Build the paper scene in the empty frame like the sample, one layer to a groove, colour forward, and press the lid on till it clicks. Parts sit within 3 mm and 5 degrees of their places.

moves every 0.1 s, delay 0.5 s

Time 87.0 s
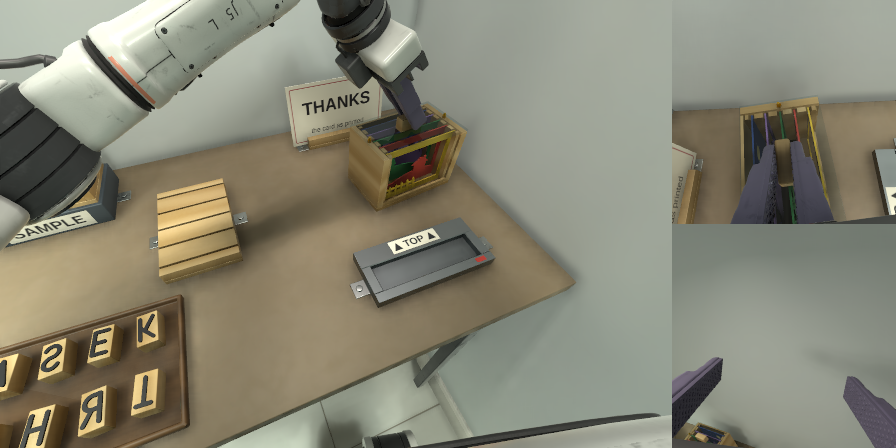C550 R494450368428537558569536563128e538475273 L530570360552581528547500412015e438540297

L499498499500500500510
L496490498
L492480496500500500510
L488469494
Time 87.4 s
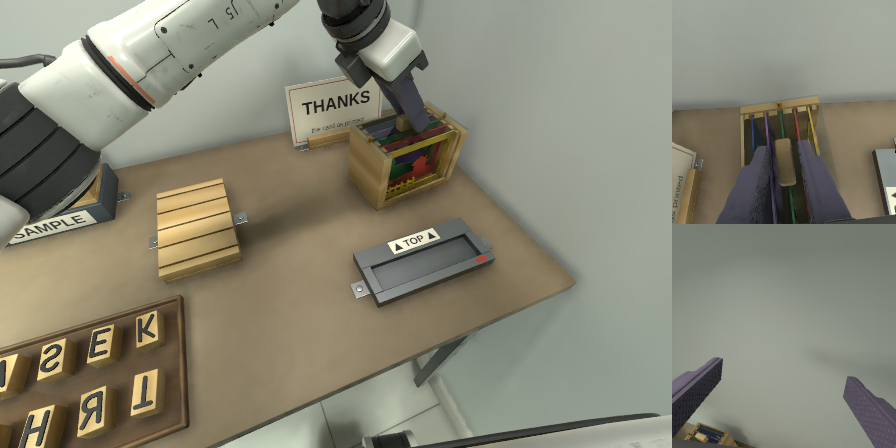C550 R494450368428537558569536563128e538475273 L530570360552581528547500412031e438540297

L485462492
L484460491
L484463491
L487470493
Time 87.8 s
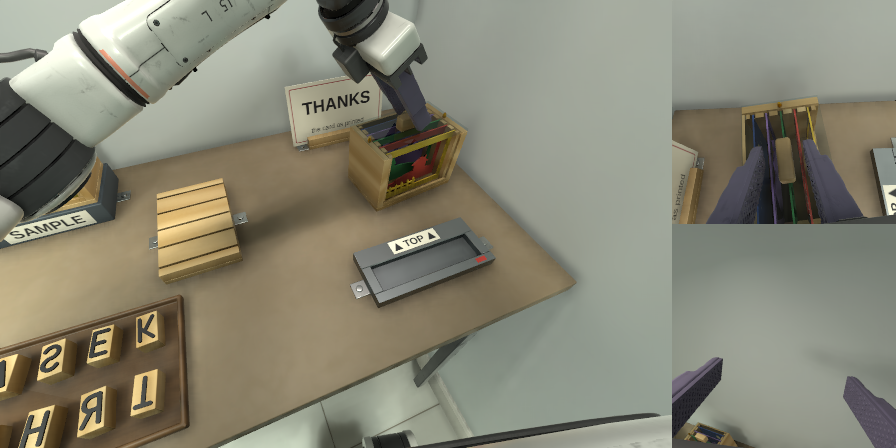C550 R494450368428537558569536563128e538475273 L529567359552581528547500412050e438539297

L491479495
L495489498
hold
hold
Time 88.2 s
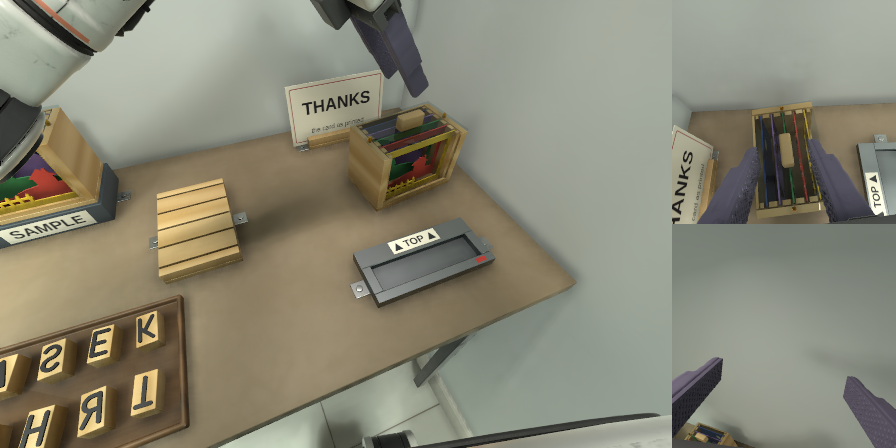C550 R494450368428537558569536563128e538475273 L522551356552581528547500412051e433531297

hold
hold
hold
hold
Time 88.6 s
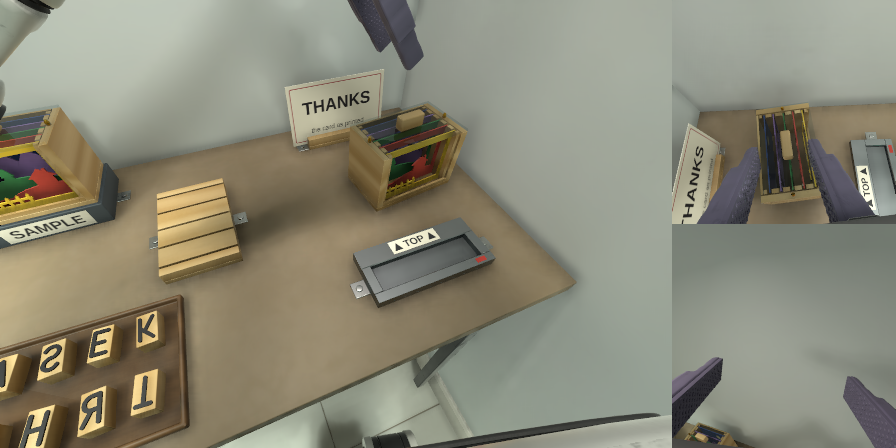C550 R494450368428537558569536563128e538475273 L519543354552581528547500412051e431526296

hold
hold
hold
hold
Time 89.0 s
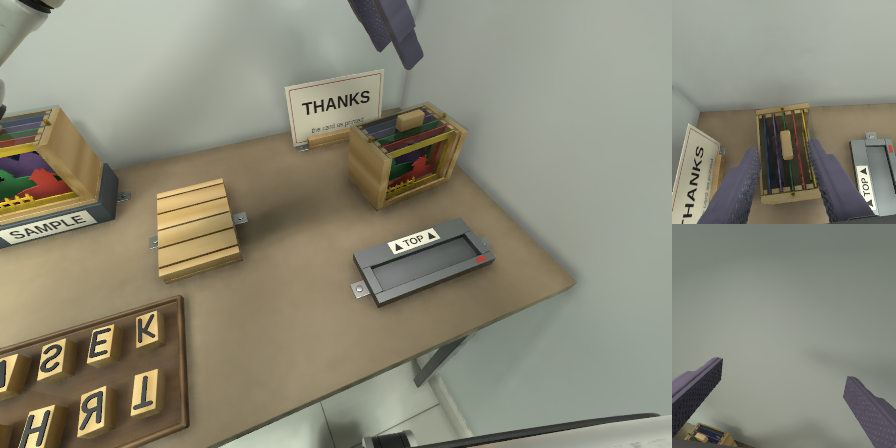C550 R494450368428537558569536563128e538475273 L519543354552581527547500412051e431526296

hold
hold
hold
hold
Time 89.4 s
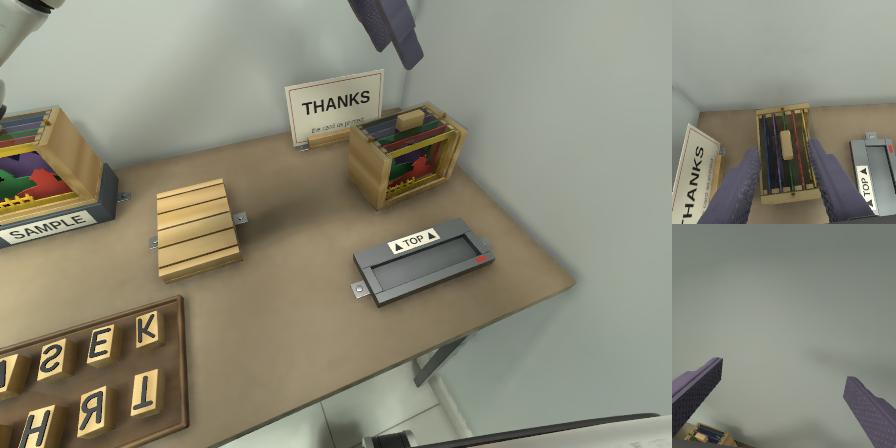C550 R494450368428537558569536563128e538475273 L519543354552581527547500412051e431526296

done
